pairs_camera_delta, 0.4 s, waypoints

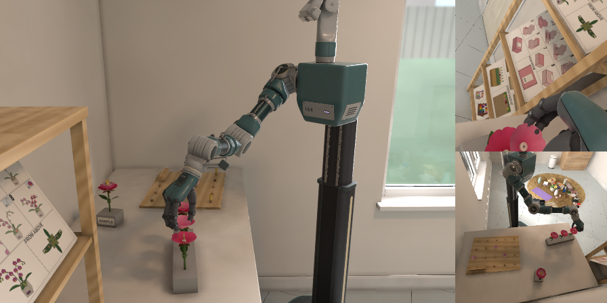R -130 202 1179, 0 96 27, -65 20 -73, 45, tips 14 16 124, 24 77 125, 7 76 125, -10 43 56, -22 42 51. Base. Camera 727, 0 -96 -28

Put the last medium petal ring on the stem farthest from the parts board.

position x=+4 y=+10 z=+2 grip=-14 thumb thumb_x=+2 thumb_y=+9 thumb_z=-1 index index_x=-1 index_y=-4 index_z=-1 middle middle_x=+0 middle_y=-3 middle_z=-1 ring ring_x=+0 ring_y=+0 ring_z=+0 little little_x=+0 little_y=+0 little_z=+0 | base forward=+0 left=+0 turn_left=+0.0
